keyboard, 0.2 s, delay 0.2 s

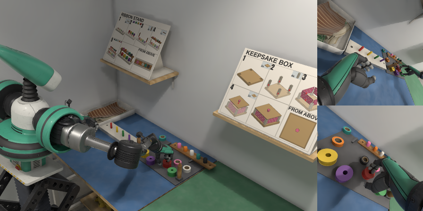R 33 1118 1471, 0 100 4, 74 -3 68, 40, tips 16 27 125, 24 85 126, 6 78 124, -10 41 61, -22 40 54. L -365 1074 1731, 71 24 -66, -61 -26 -75, 22, tips 15 -28 124, 21 -66 126, 4 -66 125, -13 -66 122, -27 -68 109. Base. Camera 1165, 0 47 88, 100 -1 0

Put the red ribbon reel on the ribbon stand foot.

R> r9 w1 z27 index 0 0 -1 middle 1 -3 0 ring 0 0 2 little 0 0 2
